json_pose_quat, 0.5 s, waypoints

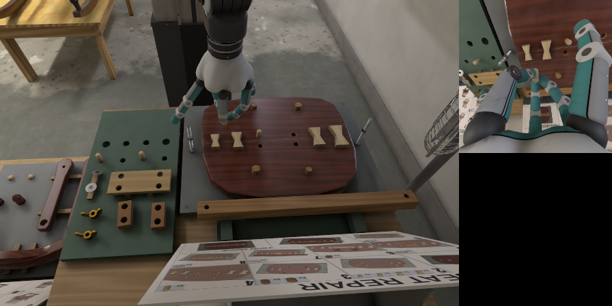R 515 89 1004, 0 -1 -100, 88 47 -1, 7, tips 0 -11 146, 90 -29 144, 7 9 147, -7 9 147, -100 -32 140. Base. Camera 958 70 1435, -61 4 -79, 6 100 1
{"arm": {"position": [0.515, 0.089, 1.004], "rotation": [0.004, 0.513, 0.858, -0.006], "gripper": 0.007, "thumb": [0.000, -0.011, 0.146], "index": [0.090, -0.029, 0.144], "middle": [0.007, 0.009, 0.147], "ring": [-0.007, 0.009, 0.147], "little": [-0.100, -0.032, 0.140]}, "base": [0.000, 0.000, 0.000]}

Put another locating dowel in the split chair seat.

{"arm": {"position": [0.515, 0.244, 0.991], "rotation": [0.002, 0.513, 0.858, -0.002], "gripper": 0.000, "thumb": [0.000, -0.002, 0.140], "index": [0.090, -0.029, 0.145], "middle": [0.001, 0.002, 0.141], "ring": [0.000, 0.001, 0.141], "little": [-0.099, -0.032, 0.141]}}
